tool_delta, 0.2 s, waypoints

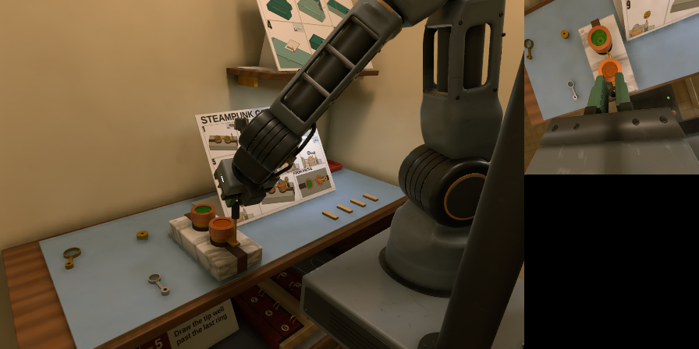R -45 269 579, -33 75 58, 87 0 49, 14. Base. Camera 1291, 1 36 93, 100 -3 0

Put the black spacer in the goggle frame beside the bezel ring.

R497500504500500500494 B500500500
